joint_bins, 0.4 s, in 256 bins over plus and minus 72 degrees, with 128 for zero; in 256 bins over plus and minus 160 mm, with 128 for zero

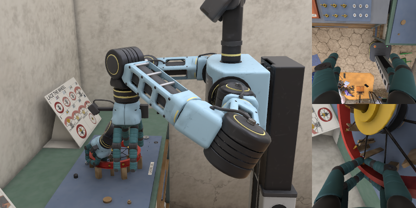R joints 93 9 -127 86 -127 77 132, 568 -121 85, 57 -42 -70, -54 46 -71, 0, tips 19 -7 129, 19 7 129, -19 5 128, -19 -5 128. L joints 98 88 -71 127 -72 111 -47, 331 341 334, 0 0 -100, 0 -100 0, 112, tips 19 66 131, 19 -66 131, -19 -66 131, -19 66 131. Torso joints 754. Base. Camera 201 1058 683, 8 -95 -30, -100 -8 -2

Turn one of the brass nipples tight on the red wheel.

128 139 137 130 138 118 124 1 128 128 128 128 128 128 128 128 128 128 128 128 128 128 128 128 128 128 128 255 128 128 128 128 128 128 128 128 128 128 128 128 128 128 128 128
